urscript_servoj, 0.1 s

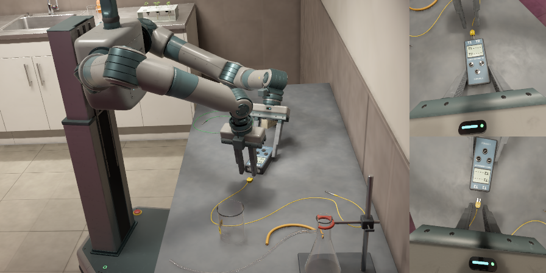R joints -57 131 35 98 -61 53 -50, 611 -363 45, 4 19 -98, 98 -19 0, 30. L joints 64 -2 -57 70 -105 82 -42, 639 -205 22, -10 -56 -82, -98 19 0, 64. Torso joints 667. Base. Camera 863 -1674 868, -25 85 -46, 97 24 -9
servoj([-0.9962, 2.2873, 0.6151, 1.7181, -1.0663, 0.9180, -0.8782]) # right
rq_move(194) # right
servoj([1.1177, -0.0288, -0.9948, 1.2131, -1.8310, 1.4385, -0.7250]) # left
rq_move(128) # left
set_torso([0.667])
set_base([0.000, 0.000, 0.0000])

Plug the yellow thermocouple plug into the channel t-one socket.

servoj([-1.0250, 2.3039, 0.5947, 1.7185, -1.0875, 0.8721, -0.8298]) # right
servoj([1.1143, -0.0283, -0.9945, 1.2112, -1.8308, 1.4361, -0.7271]) # left
rq_move(148) # left
